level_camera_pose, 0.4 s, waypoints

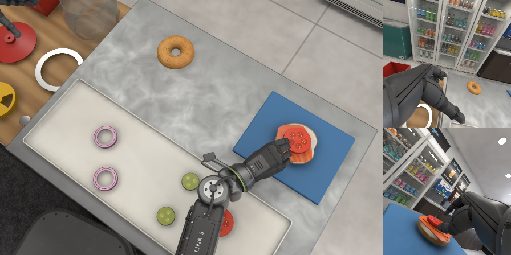R 192 812 257, 61 63 47, 58 -77 27, 12, tips 12 22 105, 12 57 106, 6 37 62, -8 34 55, -18 33 50. L -366 647 501, 75 63 -21, -19 -10 -98, 81, tips 13 10 103, 18 -89 104, 3 -89 105, -11 -90 102, -24 -88 86. Base. Camera 1765, -1 94 35, 100 1 0
R548703314561563547558423527012t500500500i500500500m500500500r500500500l500500500 L409662375575563479481490402081t500500500i500500500m500500500r500500500l500500500 B500500500

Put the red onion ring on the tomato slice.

R528696313544574551570436532043t500477499i500523499r500500499l500500499
